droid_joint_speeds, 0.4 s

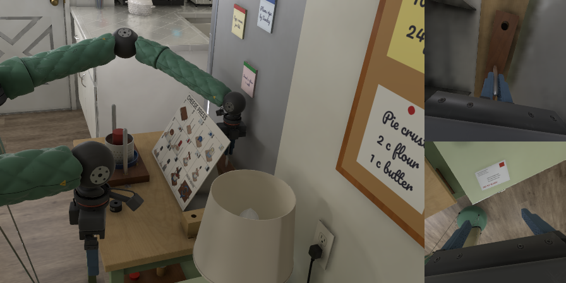R joints 21 115 -12 124 115 -85 26, 497 -549 303, 0 0 -100, 0 -100 0, 110. L joints 106 28 -119 73 -70 74 -42, 956 194 94, 0 1 -100, 99 16 0, 10. Torso joints 590. Base. Camera 564 -1275 968, 19 86 -48, 98 -17 9

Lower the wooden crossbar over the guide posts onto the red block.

[0.00, 0.00, 0.00, 0.00, 0.00, 0.00, 0.00, 0.00, 0.14, 0.12, 0.03, 0.11, 0.02, 0.12, -0.02, 1.00, 0.001, 0.000, 0.000, 0.000]
